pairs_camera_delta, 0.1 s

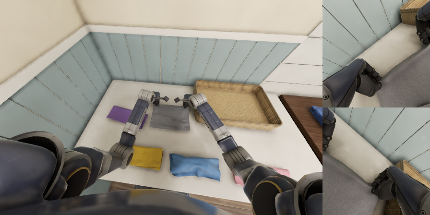R 173 -14 780, -2 56 83, 4 -83 56, 1, tips 15 38 125, 21 55 126, 4 53 126, -13 47 122, -28 49 109. L -29 -31 792, 7 57 82, -18 82 -55, 0, tips 15 -33 124, 21 -49 125, 3 -47 125, -12 -47 122, -28 -49 109. Base. Head 8 55. Camera 662, 0 -57 -82

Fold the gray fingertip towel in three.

R: position x=-1 y=-3 z=-13 rotation rx=+1.6 ry=+0.2 rz=+0.3 grip=-1 thumb thumb_x=+2 thumb_y=+17 thumb_z=-6 index index_x=-1 index_y=-10 index_z=-4 middle middle_x=+1 middle_y=-6 middle_z=-3 ring ring_x=+0 ring_y=+0 ring_z=+0 little little_x=+0 little_y=+0 little_z=+0 | L: position x=-1 y=-4 z=-13 rotation rx=+1.3 ry=+0.4 rz=-0.3 grip=-1 thumb thumb_x=+1 thumb_y=-14 thumb_z=-5 index index_x=-1 index_y=+9 index_z=-4 middle middle_x=+0 middle_y=+3 middle_z=-1 ring ring_x=+0 ring_y=+0 ring_z=+0 little little_x=+0 little_y=+0 little_z=+0 | base forward=+0 left=+0 turn_left=+0.0 | head pan=+0.0 tilt=-0.1
